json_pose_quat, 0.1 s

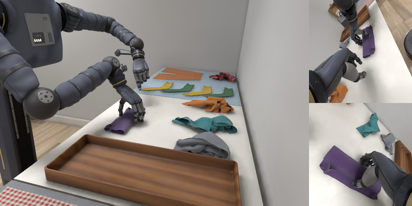R 450 73 21, -15 0 -99, 99 1 -15, 71, tips 15 6 125, 21 99 125, 4 85 126, -13 86 121, -28 87 109. L 420 271 92, 18 0 -98, -34 94 -6, 15, tips 15 -25 124, 15 -68 125, 7 -44 74, -10 -41 66, -21 -39 60. Base. Camera 781 -744 401, -25 91 -34, 96 28 4
{"right": {"position": [0.450, 0.073, 0.021], "rotation": [0.052, -0.702, -0.709, 0.052], "gripper": 0.071, "thumb": [0.015, 0.006, 0.125], "index": [0.021, 0.099, 0.125], "middle": [0.004, 0.085, 0.126], "ring": [-0.013, 0.086, 0.121], "little": [-0.028, 0.087, 0.109]}, "left": {"position": [0.420, 0.271, 0.092], "rotation": [0.087, -0.174, 0.981, -0.016], "gripper": 0.015, "thumb": [0.015, -0.025, 0.124], "index": [0.015, -0.068, 0.125], "middle": [0.007, -0.044, 0.074], "ring": [-0.010, -0.041, 0.066], "little": [-0.021, -0.039, 0.060]}, "base": [0.000, 0.000, 0.000]}

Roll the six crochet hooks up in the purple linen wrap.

{"right": {"position": [0.452, 0.072, 0.020], "gripper": 0.066, "thumb": [0.015, 0.010, 0.125], "index": [0.021, 0.100, 0.125], "middle": [0.004, 0.083, 0.126], "ring": [-0.013, 0.083, 0.121], "little": [-0.028, 0.085, 0.110]}, "left": {"middle": [0.006, -0.043, 0.074]}}
